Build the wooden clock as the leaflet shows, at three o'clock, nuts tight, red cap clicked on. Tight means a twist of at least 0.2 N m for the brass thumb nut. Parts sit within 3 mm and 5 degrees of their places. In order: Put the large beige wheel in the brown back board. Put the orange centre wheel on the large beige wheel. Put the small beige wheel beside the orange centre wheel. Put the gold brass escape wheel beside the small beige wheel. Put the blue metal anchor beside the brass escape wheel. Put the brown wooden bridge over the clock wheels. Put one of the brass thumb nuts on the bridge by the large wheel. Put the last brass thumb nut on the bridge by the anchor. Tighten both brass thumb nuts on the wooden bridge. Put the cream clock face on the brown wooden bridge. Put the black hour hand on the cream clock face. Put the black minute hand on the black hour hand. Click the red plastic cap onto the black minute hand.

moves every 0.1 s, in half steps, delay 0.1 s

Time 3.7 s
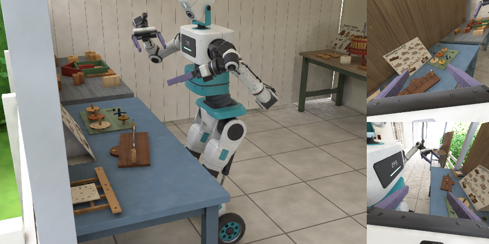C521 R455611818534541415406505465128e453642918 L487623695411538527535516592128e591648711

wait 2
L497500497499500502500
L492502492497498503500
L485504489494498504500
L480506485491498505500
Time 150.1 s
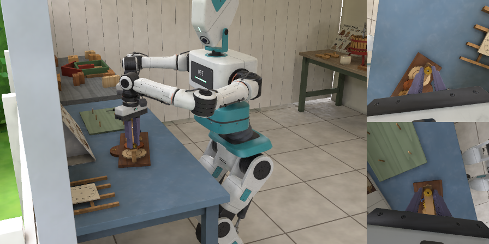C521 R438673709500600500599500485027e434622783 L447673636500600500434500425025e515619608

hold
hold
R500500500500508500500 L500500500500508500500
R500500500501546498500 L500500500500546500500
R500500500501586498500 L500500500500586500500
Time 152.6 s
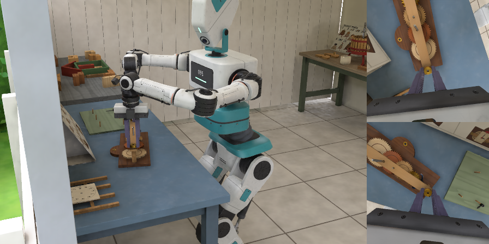C521 R438673709500600500462500593025e434617783 L447673636500600500598500481025e515619608

R498500499500612500500 L500500500500610500500
R498500499500610500500 L500500500500610500500
R498500499500610500500 L500500500500610500500
R500500500500610500500 L500500500500610500500
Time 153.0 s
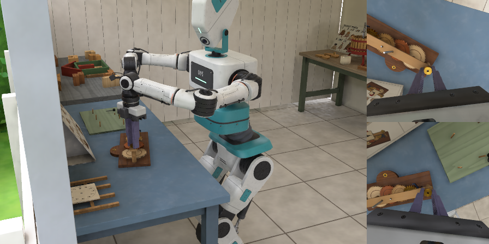C521 R438673709501600500543500590025e434616784 L447673636500600500552500415025e515619608

R500500500500610500500 L500500500500610500500
R500500500502602501500 L500500500500602500500
R500500500502564501500 L500500500500564500500
R500500500500524500500 L500500500500524500500
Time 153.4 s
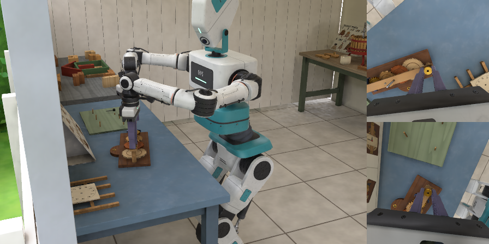C521 R438674709500600500591500541025e434615784 L447673636500600500485500401025e515619608

hold
hold
R500500500500500500512 L500500500500498500512
hold
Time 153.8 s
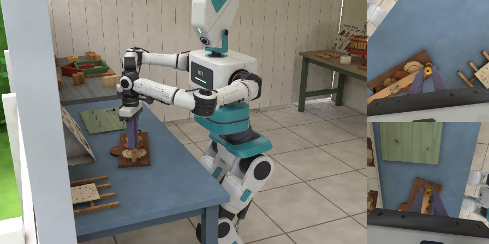C521 R438674709500600500595500530025e434615784 L447673636500600500475500403025e515619608

hold
hold
hold
hold
R500500500500492500500 L500500500500494500500
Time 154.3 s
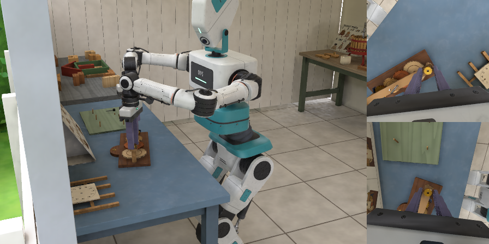C521 R438674709500600500595500531037e434615784 L447673636500600500475500403037e515619608

R500500500500452500500 L500500500500454500500
R500500500500412500500e500498500 L500500500500412500500
R500500500500394500500 L500500500500394500500
R500500500500390500500 L500500500500390500500
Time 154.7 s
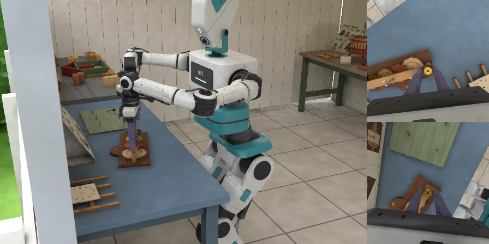C521 R438673709500600500573500569037e434615784 L447673636500600500518500402037e515619608

R500500500500390500500 L500500500500390500500
R498500499500390500500 L500500500500390500500
R500500500500390500500 L500500500500390500500
R500500500498390499500 L500500500500390500500
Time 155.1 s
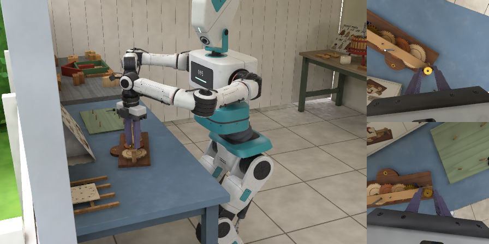C521 R438674709500600500498500600037e434617783 L447673636500600500585500447037e515619608

R500500500498390499500 L500500500500390500500
R500500500499390502500 L500500500500390500500
R500500500499390502500 L500500500502390501500
R500500500500390500500e500500500 L500500500502390501500
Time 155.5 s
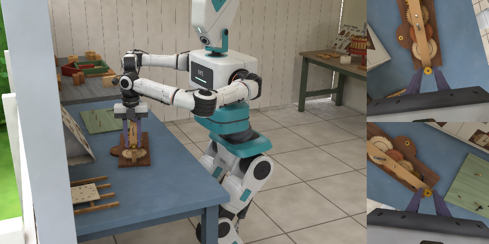C521 R438673709500600500425500566037e434619783 L446673636500600500596500527037e515620608

R500500500500390500500 L500502500500390500500
R500500500500390500500 L500502500500390500500
R500500500500390500500 L500500500500390500500
R500500500500390500500 L500500500500390500500
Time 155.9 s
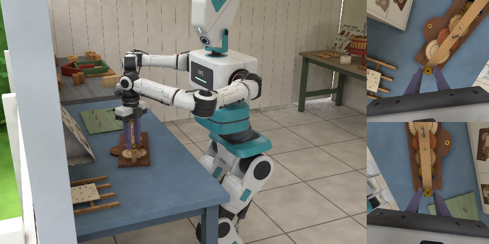C521 R438674709500600500401500489037e434619783 L446673636500600500545500590037e515620608

R500500500500390500500 L500500500500390500500
R500500500500390500500 L500500500500390500500
R500500500500390500500 L500500500500390500500
R500500500500390500500e500500500 L500500500500390500500
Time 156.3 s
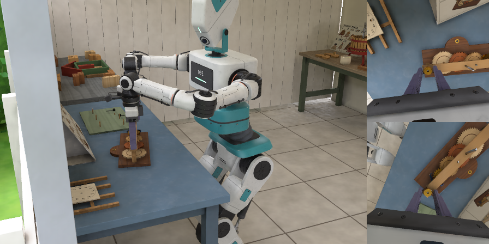C521 R438673709500600500433500426037e434620783 L446673636500600500474500596037e515620608

R500500500500390500500 L500500500500390500500
R500500500500390500500 L500500500500390500500
R500500500500390500500 L500500500500390500500
R500500500500390500500 L500498500500390500500
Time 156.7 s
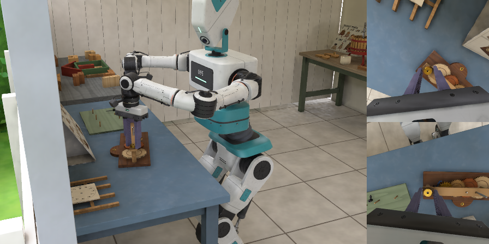C521 R438674709500600500520500402037e434621783 L446674636500600500407500536037e515621608

R500500500500390500500 L500500500500390500500
R500500500500390500500 L500500500500390500500e503496499
R500500500500390500500 L500500500500390500500
R500500500499396502500 L500500500500398500500
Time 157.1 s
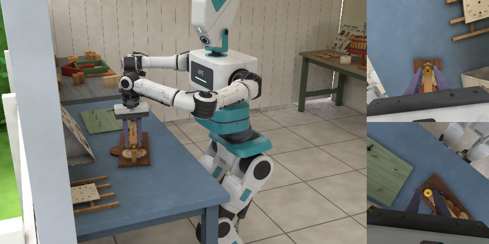C521 R438673709501600500586499449037e434622783 L446673636499600500410500455037e515621608

R500500500499436502500 L500500500501436498500
R500500500500478500500 L500500500501476498500
L500500500500496500500
L500500500
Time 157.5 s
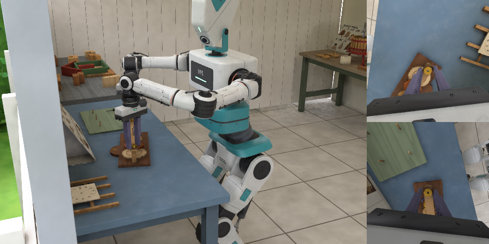C521 R438673709500600500599500486037e434622783 L446673636500600500435500424037e515621609

R500500500500500500463 L500500500500502500463
hold
hold
hold
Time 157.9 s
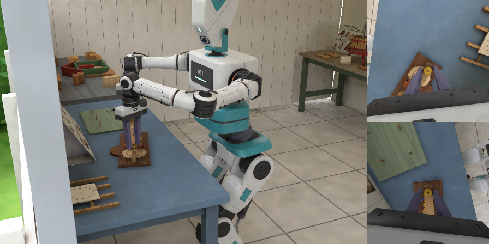C521 R438673709500600500599500486037e434622783 L446673636500600500434500425037e515621609

hold
hold
R500500500500508500500 L500500500500506500500
R500500500500546500500 L500500500500546500500
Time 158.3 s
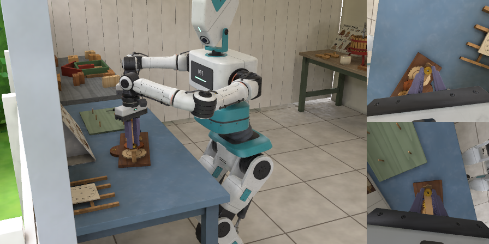C521 R438673709500600500599500485025e434622783 L447673636500600500434500425025e515621609

R500500500500588500500e500492500 L500500500500588500500e500502500
R500500500500606500500 L500500500500606500500
R500500500500610500500 L500500500500610500500
R500500500500610500500 L500500500500610500500
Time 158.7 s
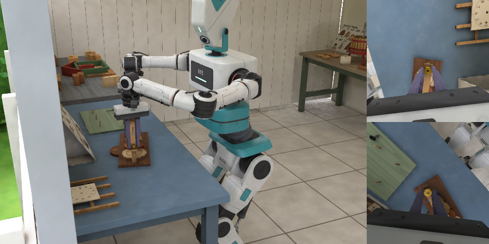C521 R438673709500600499570500429025e434621783 L447673636500600500402500480025e515621609

R500500500500610500500 L500500500500610500500
R500500500501610498500 L500500500500610500500
R500500500501610498500 L500500500500610500500
R500500500500610500500 L498500499500610500500
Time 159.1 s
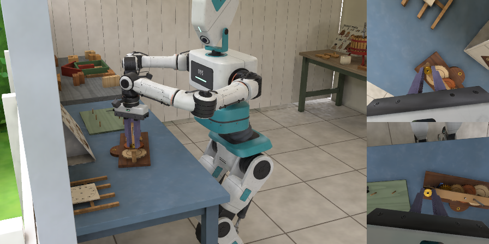C521 R438674709500600500495500400025e434621783 L447673636500600500419500559025e515620608

R500500500500610500500 L498500499500610500500
R500500500500610500500 L498500499500610500500
R500500500500612500500 L500500500500610500500
R500500500500612500500e501482503 L500500500500610500500e500502500
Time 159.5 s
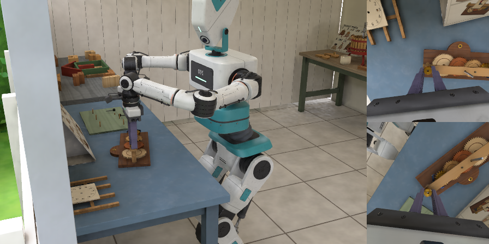C521 R438674709500600500423500437025e434621783 L447674636500600500489500599025e515620608

R500500500500610500500 L500500500500612500500
R500500500501610498500 L500500500500612500500
R500500500501610498500 L500500500500610500500
R500500500500610500500 L500500500500610500500
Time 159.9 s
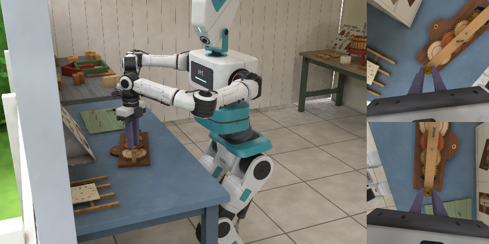C521 R438674709500600500401500515025e434618783 L447674635500600500566500575025e515620608

R500500500500610500500 L500500500500610500500
R500500500500610500500 L500500500500610500500
R500500500500610500500e501492498 L500500500500610500500
R500500500500610500500 L500500500500610500500
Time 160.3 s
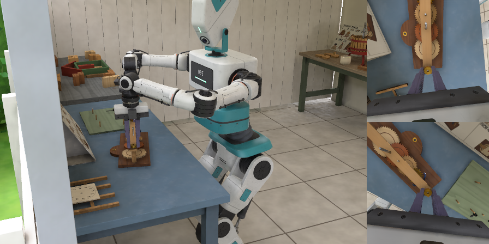C521 R438674709500600500436500577025e434618783 L446674635500600500599500512025e515620608

R500500500500610500500 L500500500500610500500
R500500500500612500500 L500500500500610500500
R500500500500612500500 L500500500500612500500
R500500500500612500500e501488503 L500500500500612500500
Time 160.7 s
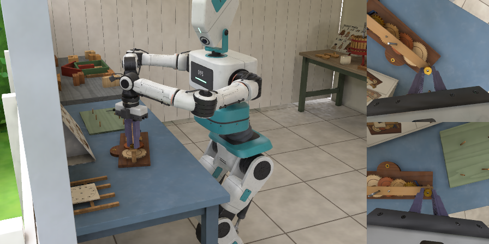C521 R438674709500600500524501597025e434617784 L446674635500600500569500428025e515620608

R500500500501610498500 L500500500500612500500
R500500500501612498500 L500500500500612500500
R500500500500604500500 L500500500500604500500
R500500500500564500500 L500500500500566500500
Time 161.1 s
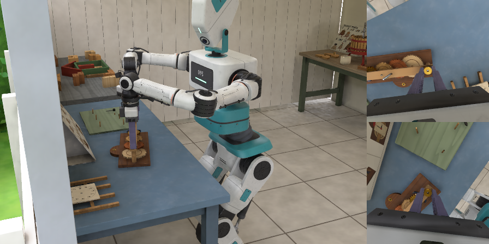C521 R438674709500600500587500549026e434615784 L446674636500600501494501400026e515620608

R500500500500524500500
hold
hold
R500500500500500500512 L500500500499500502512
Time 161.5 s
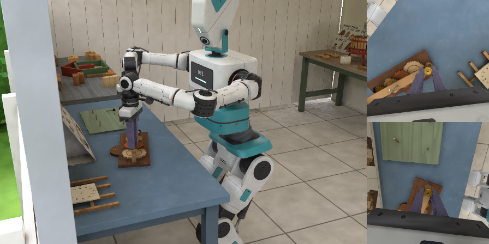C521 R438674709500600500595500531025e434615784 L446674636500600501475501403025e515620608

hold
hold
hold
hold
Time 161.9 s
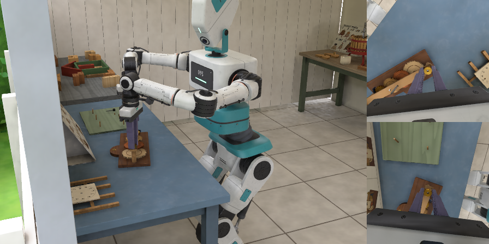C521 R438674709500600500595500531036e434615784 L446674636499600500474500403036e516620608

hold
R500500500500494500500 L500500500500494500500
R500500500500462500500 L500500500500462500500
R500500500500428500500 L500500500501428498500
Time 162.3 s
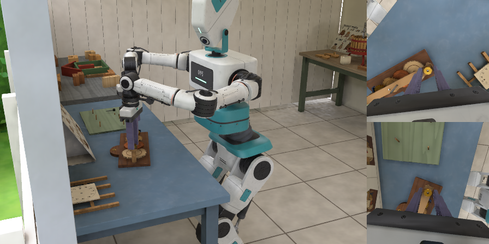C521 R438674709500600500591500542037e434615784 L446674636499600500486500401037e516620608

R500500500500414500500 L500500500501414498500
R500500500500412500500 L500500500500410500500
R500500500500410500500 L500500500500410500500
R500500500500410500500 L500500500500410500500
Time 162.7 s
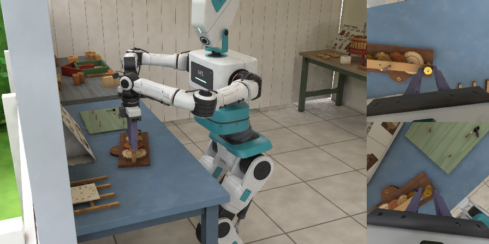C521 R438674709500600500545500589037e434617784 L446673636500600500551500414037e515620608

R500500500500410500500 L500500500500410500500e500494500
R500500500499410502500 L502500501500410500500
R500500500499410502500 L500500500500410500500
R500500500500416500500e500500500 L500500500500416500500
